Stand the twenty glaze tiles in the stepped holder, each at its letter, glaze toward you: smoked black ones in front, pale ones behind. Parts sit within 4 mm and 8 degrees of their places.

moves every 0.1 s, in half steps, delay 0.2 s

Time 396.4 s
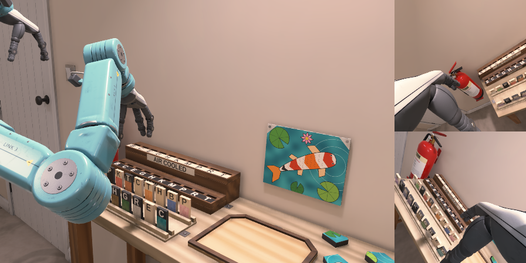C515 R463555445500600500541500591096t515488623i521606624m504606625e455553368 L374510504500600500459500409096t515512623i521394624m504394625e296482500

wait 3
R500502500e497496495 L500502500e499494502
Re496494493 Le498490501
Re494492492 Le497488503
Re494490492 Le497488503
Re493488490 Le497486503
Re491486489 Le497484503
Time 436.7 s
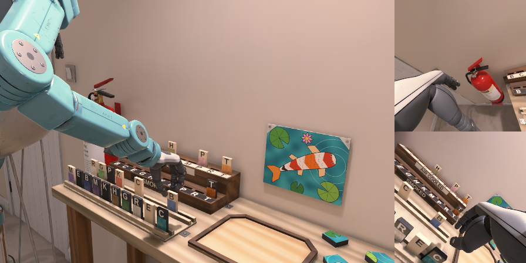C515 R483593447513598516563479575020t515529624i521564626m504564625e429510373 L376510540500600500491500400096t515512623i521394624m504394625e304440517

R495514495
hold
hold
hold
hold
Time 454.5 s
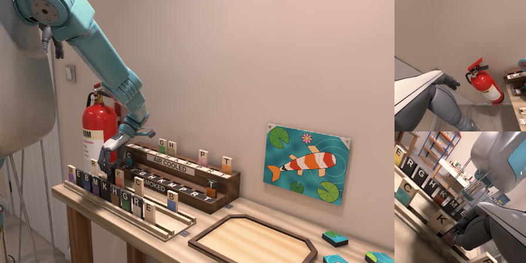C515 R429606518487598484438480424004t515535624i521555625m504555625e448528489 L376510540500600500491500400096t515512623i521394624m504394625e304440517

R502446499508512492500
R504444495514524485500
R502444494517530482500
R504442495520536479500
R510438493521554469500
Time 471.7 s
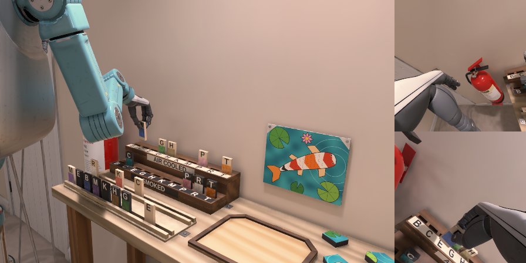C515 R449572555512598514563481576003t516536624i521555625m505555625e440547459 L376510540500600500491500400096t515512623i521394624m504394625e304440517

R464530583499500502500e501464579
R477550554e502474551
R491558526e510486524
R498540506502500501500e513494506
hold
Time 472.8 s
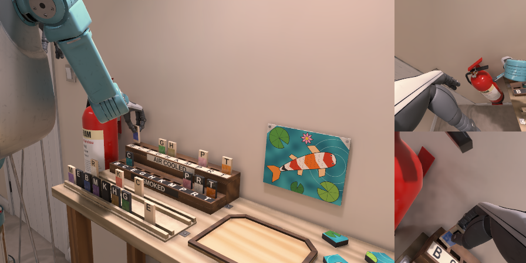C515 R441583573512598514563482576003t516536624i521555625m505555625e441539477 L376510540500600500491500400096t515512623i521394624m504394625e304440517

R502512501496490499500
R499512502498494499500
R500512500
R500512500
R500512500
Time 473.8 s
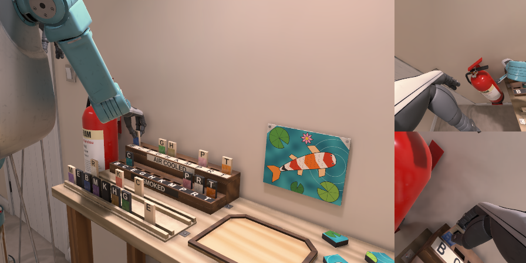C515 R442588573511599512557484580003t515536624i521555625m505555625e441539476 L376510540500600500491500400096t515512623i521394624m504394625e304440517

hold
hold
Rt500515495i499493497
R499502498t500506498i500497499m500497499
Rt500499500i500501500m500501500
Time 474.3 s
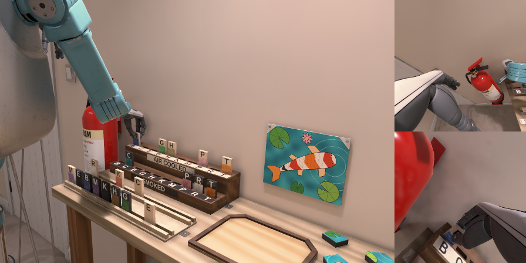C515 R442590573511599512557484580003t515536624i521555625m505555625e441539476 L376510540500600500491500400096t515512623i521394624m504394625e304440517

R501500498t500499500
R500484500t500498500i500501500m500502500
R500462500t500498500i500502500m500502500
R497434497t500496500i500504500m500505500
R489422487t500495500i500506500m500507500
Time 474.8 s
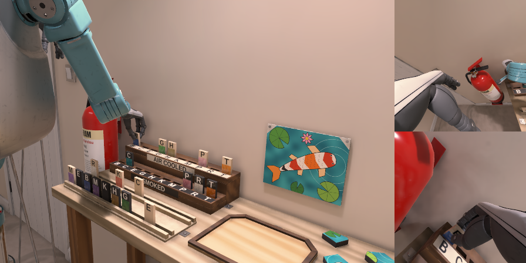C515 R442589573511599512557484580007t516534625i521557625m505556626e441539476 L376510540500600500491500400096t515512623i521394624m504394625e304440517

R472436467502502501500t500497500
R456462448502504501500
R446494433501504498500e489524457
R439518427501504498500e485526450
R438534426502504499500
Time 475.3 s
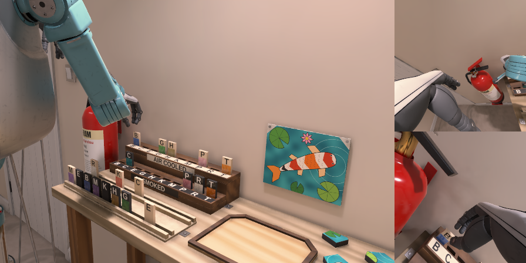C515 R435573565511599513559483579019t515530625i521564625m504564626e441542470 L376510540500600500491500400096t515512623i521394624m504394625e304440517

R439542429
R441546429502504499500e477520448
R442550432e492512460
R446556435502504501500e491508464
R452562441500504500500e481510464
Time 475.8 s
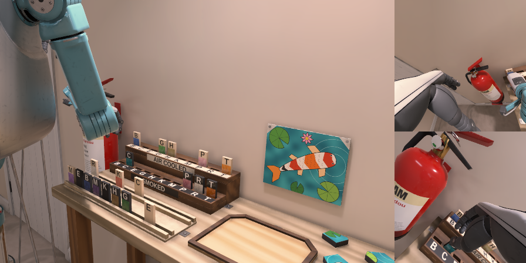C515 R419583546513598515561480577019t515529625i521564625m504564626e437548456 L376510540500600500491500400096t515512623i521394624m504394625e304441517

R462562456500502500500e479508471
R476554473
R491532489500500500500
hold
R500500500
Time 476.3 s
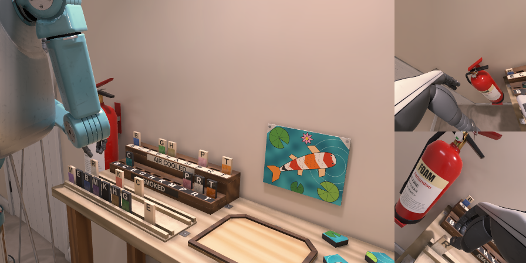C515 R410596535513598516562479575019t515529625i521564625m504564626e433550450 L376510540500600500491500400096t515512623i521394624m504394625e304440517

hold
hold
hold
R502520501t500506500i500495500m500494500
R500538500
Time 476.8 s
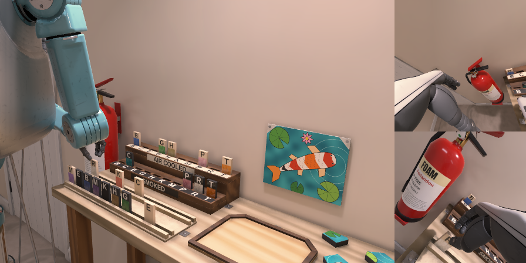C515 R409598534513598516562479575019t515529625i521564625m504564626e433550450 L376510540500600500491500400096t515512623i521394624m504394625e304440517

R500542500t500506500i500495500m500494500
R500534500t500505500i500494500m500494500
R500520500t500505500i500495500m500494500
Rt500501499i500497499m500498499
R500502500500498500500t500508497i499496498m500497498
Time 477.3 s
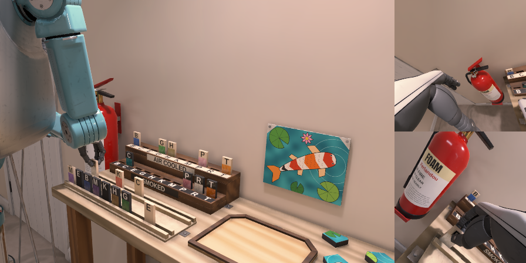C515 R409606534513598516562479575006t515536625i522557626m504557626e431550450 L376510540500600500491500400096t515512623i521394624m504394625e304440517

Rt501515495i499492497m500496497
Rt502519493i499490496m500494497
R500498500i499489496
R500478500m500493497
R502450499
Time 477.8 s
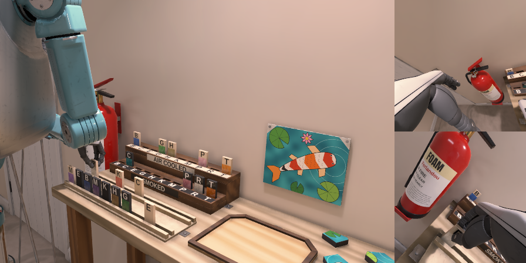C515 R409606534513598516562479576004t515537624i521556625m504556626e431550450 L376510540500600500491500400096t515512623i521394624m504394625e304440517

R507420498e519498497
R514402494e525496499
R533402486e536496491
R556414476e549492482
R579442468e565486466
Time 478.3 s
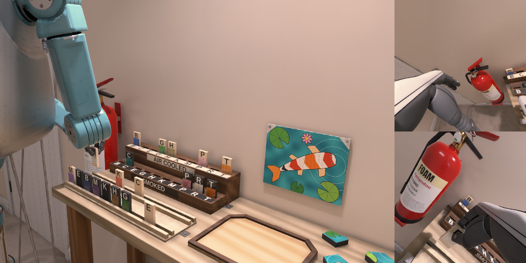C515 R411591533513598516562479576003t515537624i521556626m504556626e435550449 L376510540500600500491500400096t515512623i521394624m504394625e304440517

R594470462e577480453
R603486458498502499500e583472447
R605490459e584462445
R606492461e585452443
R606492463e584442445
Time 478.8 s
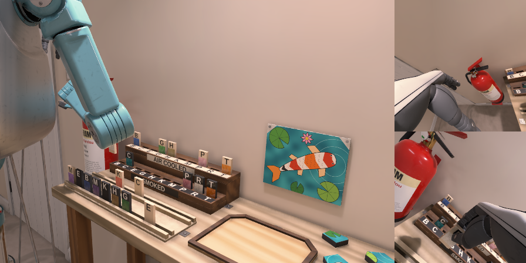C515 R434577524513598515562480576003t515537624i521556626m504556626e457543436 L376510540500600500491500400096t515512623i521394624m504394625e304440517

R606490463
R606490463
R607492466
R607492468498502499500
R608490470e559406467
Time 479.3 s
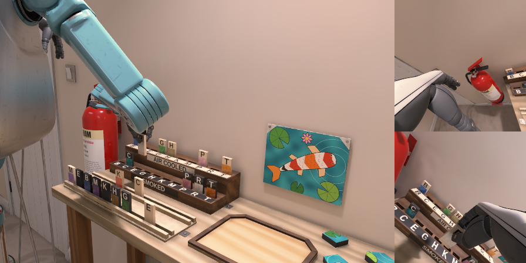C515 R462575514513598515562480576003t515537624i521556626m504556626e478525422 L376510540500600500491500400096t515512623i521394624m504394625e304440517

R609490472
R608490476500500500500
R610490479
R612490486
R612494494t501517494i499488495e507476491
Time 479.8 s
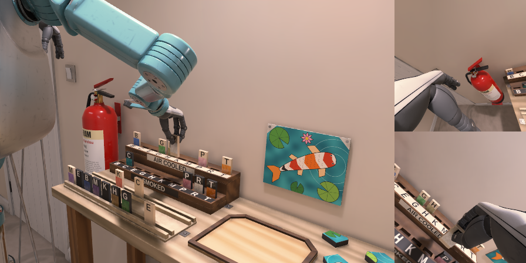C515 R491573507512598514563481576003t515537624i521556626m504556626e489503414 L376510540500600500491500400096t515512623i521394624m504394625e304440517

R604510508e509492513
R590530521e514498537
R558548522e507518541
R527556514e496534530
R507540506e492530514
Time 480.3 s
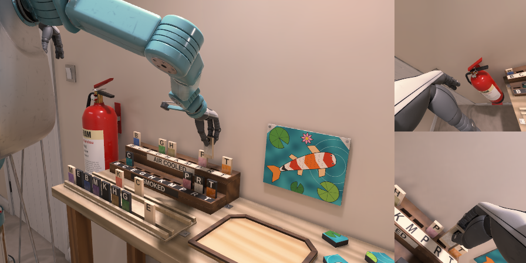C515 R515575507512598514563481576003t515537624i520556625m504556626e491500417 L376510540500600500491500400096t515512623i521394624m504394625e304441517

R499514502500500500500e496512505
Re500502500
hold
hold
R500502500499498502500
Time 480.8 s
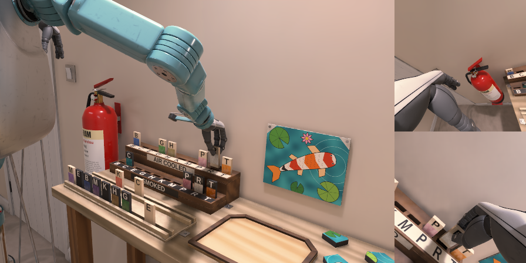C515 R519583509512598514563481576003t515537624i520556625m504556626e491504421 L376510540500600500491500400096t515512623i521394624m504394625e304441517

R500506500499494502500
R502510501498490501500
R501510502
R500510500
R498512499
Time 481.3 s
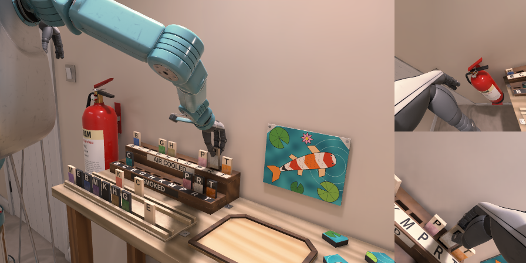C515 R519584509511598514559483579003t515537624i520556625m504556626e491503422 L376510540500600500491500400096t515512623i521394624m504394625e304441517

R500512500
R500512500
R500512500
R500512500
R500512500
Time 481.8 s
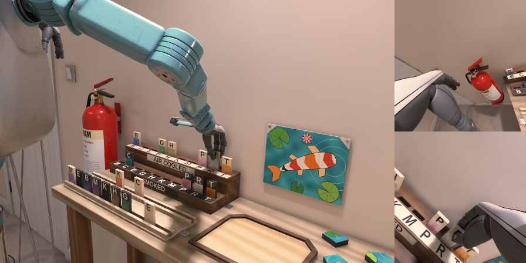C515 R519587509510599513559483579003t515537624i520556625m504556626e490506422 L376510540500600500491500400096t515512623i521394624m504394625e304441517

R500512500
R500508500
hold
hold
R499502498t500511496i500493497m500496498
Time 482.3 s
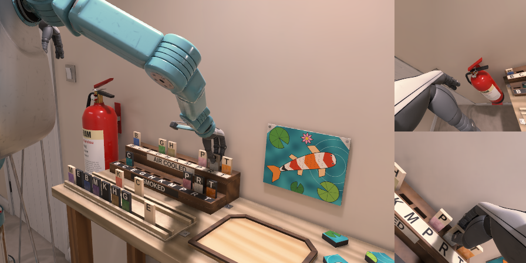C515 R519590510511598514559483579003t515537624i520556625m504556626e489508423 L376510540500600500491500400096t515512623i521394624m504394625e304441517

Rt500503499i500498499m500499499
R499502498t500499500i500501500m500501500
R499498498t500499500i500501500m500502500
R501480498t500498500i500502500m500502500
R502458501499498502500t500498500i500502500m500502500
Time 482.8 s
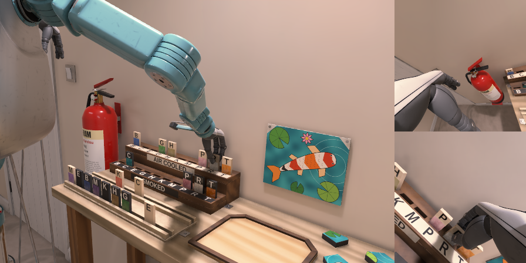C515 R518590509511599514559483579006t515535625i520557625m504557626e489508422 L376510540500600500491500400096t515512623i521394624m504394625e304441517

R502444499493492504500t500494500i500506500m500507500e529428506
R501444498487484509500e534408520
R498446499483478510500t501497500e530408527
R496450501482476512500e519428520
R489462495478472511500m501500500e507462504
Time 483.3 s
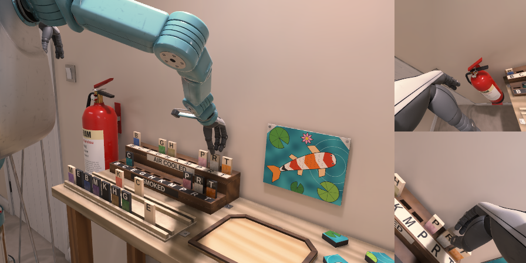C515 R519580508507599509555488583017t514530625i520563625m503563626e494495423 L376510540500600500491500400096t515512623i521394624m504394625e304440517

R485474486476466510500i501500500e502484499
R483482481475462509500e500498500
R481486480473460509500e499504502
R470498473471444506500e498516501
R456520457470420502500e494532498
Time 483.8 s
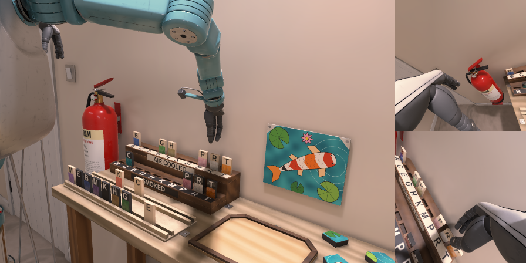C515 R515570505498599490531510595019t515529625i521564625m504564626e497485425 L376510540500600500491500400096t515512623i521394624m504394625e304440517

R447532444479402500500e489542487
R444534439490394499500e487542480
R445536437498392499500e488528476
R445536437500392500500e491514479
R447536435500392500500e489516478
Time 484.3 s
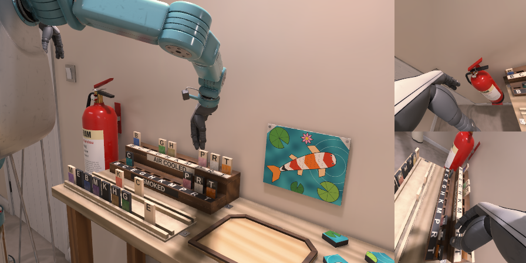C515 R503576492515596474453530583019t515529625i521564625m504564626e494494422 L376510540500600500491500400096t515512623i521394624m504394625e304440517

R450534434500392500500e487522480
R450534434501394504500
R450534434500394506500
R453534437497396518500
R457532440491400531500
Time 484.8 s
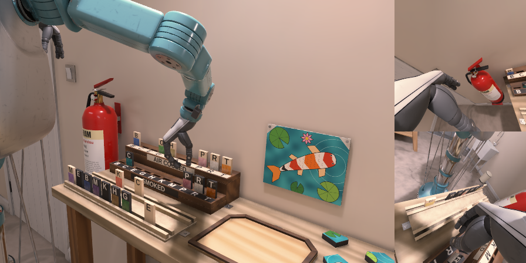C515 R490585475528596498404528509019t515529625i521564625m504564626e492497417 L376510540500600500491500400096t515512623i521394624m504394625e304440517

R461530446482414541500
R464530450476430541500
R467528455472440540500
R464530457475456530500
R463528461483472518500
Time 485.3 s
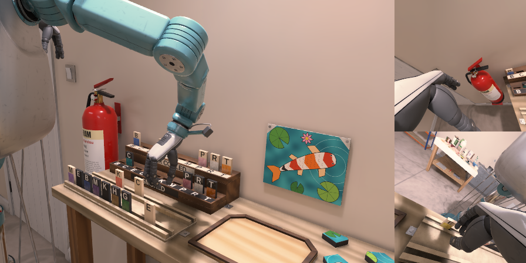C515 R478593460497600497423495436019t515529625i521564625m504564626e492505427 L376510540500600500491500400096t515512623i521394624m504394625e304440517

R475520472492486508500
R489508489498496501500
hold
hold
R500520500500500500500t500503500i500498500m500497500
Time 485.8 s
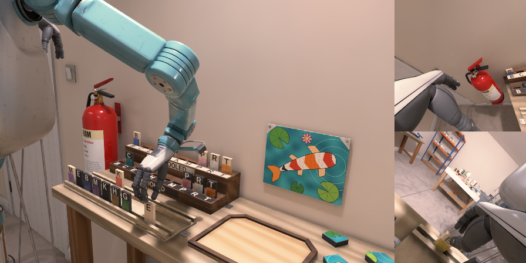C515 R472598453487598484438479424019t515529625i521564625m504564626e489511429 L376510540500600500491500400096t515512623i521394624m504394625e304440517

R500538500500498500500t500506500i500495500m500494500
R500542500
R500534500t500505500i500495500m500494500
R500520500t500505500i500495500m500494500
Rt500501500i500495500m500494500
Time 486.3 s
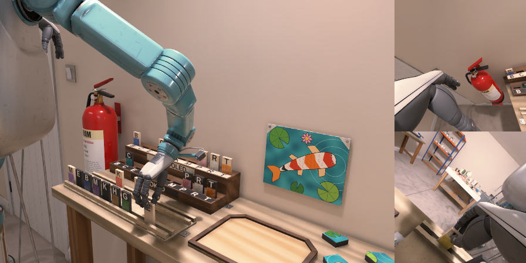C515 R472604453487598484438479424010t515534625i521560625m504559626e486516430 L376510540500600500491500400096t515512623i521394624m504394625e304440517

Rt500502499i500499500m500498499
Rt500509497i499496498m500497498
Rt501516494i499493496m500496497
R500496500t502519493i499490496m500494497
R500474500
